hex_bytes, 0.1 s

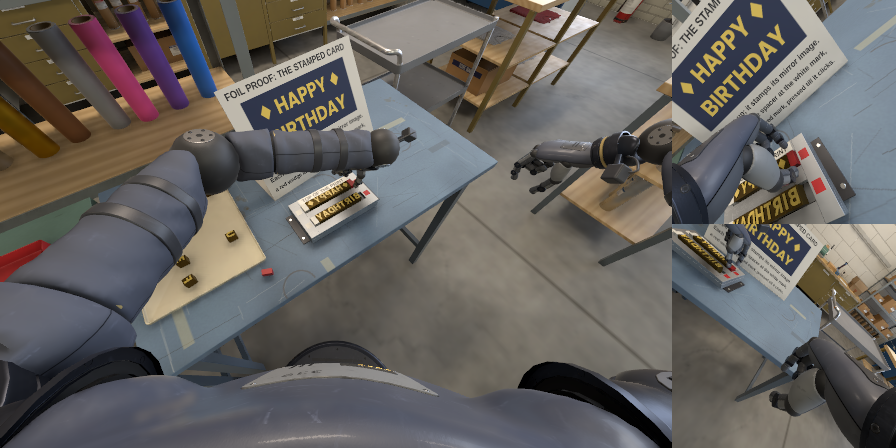R 456 469 407, -3 100 4, -62 -5 79, 21, tips 15 22 125, 15 72 126, 7 43 74, -10 40 66, -21 39 59. L 41 540 483, 0 100 1, 56 1 -83, 19, tips 16 -23 124, 16 -69 126, 6 -44 68, -10 -40 60, -22 -40 54. Base. Camera 601, 0 85 52, 100 0 0

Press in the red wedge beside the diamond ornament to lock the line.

800800800800800800C7A8008008008008008008008008008008008008008008008017F97F7800800800CEC8008008008008008008008008008037F4824800800800800800800
